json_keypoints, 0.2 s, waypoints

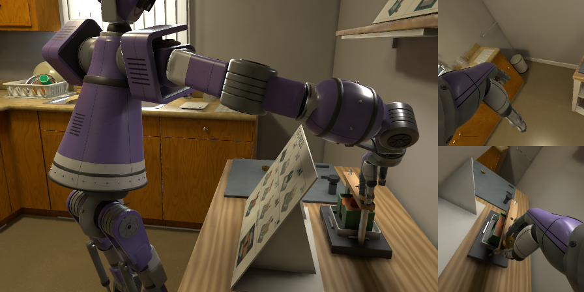R 188 -674 1014, 1 1 -100, 93 36 2, 29, tips 15 24 125, 24 69 125, 6 69 125, -10 40 65. L 463 227 1122, 0 0 -100, -100 0 0, 96, tips 15 12 123, 21 -106 124, 4 -106 125, -13 -107 122. Base. Camera -619 -858 1356, 75 59 -29, 62 -79 2
{"right": {"points": [186.4, -674.6, 1134.4, 165.2, -682.5, 1014.0, 210.9, -664.6, 1014.8], "thumb": [15.0, 24.4, 124.7], "index": [24.1, 68.6, 125.3], "middle": [6.3, 68.5, 124.8], "ring": [-9.9, 40.3, 64.5]}, "left": {"points": [462.5, 227.2, 1241.8, 404.9, 227.0, 1121.7, 520.9, 227.2, 1122.0], "thumb": [15.0, 12.0, 123.1], "index": [21.1, -105.7, 124.2], "middle": [4.0, -106.2, 125.3], "ring": [-12.6, -106.9, 121.5]}, "base": [0.0, 0.0, 0.000]}

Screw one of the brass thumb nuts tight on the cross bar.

{"right": {"points": [187.4, -674.5, 1135.4, 169.3, -687.7, 1015.0, 209.7, -660.0, 1015.8], "thumb": [14.8, 24.5, 124.7], "index": [24.0, 68.4, 125.3], "middle": [6.3, 68.1, 124.7], "ring": [-9.8, 40.2, 65.1]}, "left": {"points": [463.0, 227.2, 1241.6, 405.3, 227.0, 1121.5, 521.3, 227.3, 1121.8]}}
